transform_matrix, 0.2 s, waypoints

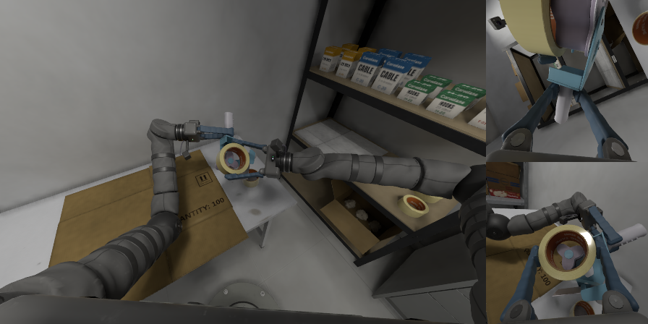R 488 59 280, 22 96 -20, 90 -12 43, 113. L 609 81 298, 14 -98 -10, 56 16 -82, 22. Camera 100 4 677, 69 4 -72, 5 -100 0
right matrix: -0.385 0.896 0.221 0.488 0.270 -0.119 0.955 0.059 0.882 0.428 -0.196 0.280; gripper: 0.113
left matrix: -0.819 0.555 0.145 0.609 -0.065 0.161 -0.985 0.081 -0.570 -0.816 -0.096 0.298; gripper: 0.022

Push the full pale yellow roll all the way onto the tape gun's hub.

right matrix: -0.407 0.890 0.207 0.491 0.215 -0.126 0.968 0.061 0.888 0.439 -0.140 0.275; gripper: 0.091
left matrix: -0.820 0.554 0.144 0.609 -0.066 0.159 -0.985 0.082 -0.568 -0.817 -0.094 0.298; gripper: 0.000
